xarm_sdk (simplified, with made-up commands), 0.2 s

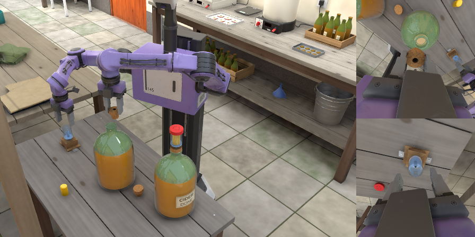R 371 -393 846, 0 0 -100, 0 -100 0, 65. L 450 -41 1062, -1 0 -100, 18 -98 0, 41. Base. Camera 1377 659 1808, -75 -34 -57, -43 90 2
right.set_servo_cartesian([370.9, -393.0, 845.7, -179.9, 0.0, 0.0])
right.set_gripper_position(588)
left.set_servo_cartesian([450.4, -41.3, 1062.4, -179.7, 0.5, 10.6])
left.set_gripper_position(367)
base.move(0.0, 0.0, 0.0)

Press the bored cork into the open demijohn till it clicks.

right.set_servo_cartesian([370.9, -392.7, 846.2, -180.0, 0.0, -0.1])
left.set_servo_cartesian([466.6, -52.3, 1044.3, -179.9, 0.0, 10.6])
left.set_gripper_position(278)
base.move(-0.1, 0.0, 0.0)
